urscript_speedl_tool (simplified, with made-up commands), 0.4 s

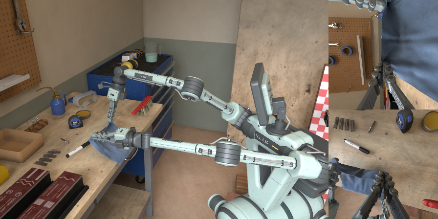R -265 662 1253, -29 96 -5, 30 13 95, 2. L -302 673 1101, -94 10 32, 16 97 16, 1. Camera 926, 0 44 90, 100 0 0

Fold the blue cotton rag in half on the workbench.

right: speedl(in_tool([0.008, 0.009, 0.057, -0.02, 0.10, 0.00]), a=5)
right: rq_move(254)
left: speedl(in_tool([-0.014, 0.055, 0.026, 0.03, -0.01, -0.05]), a=5)
left: rq_move(255)
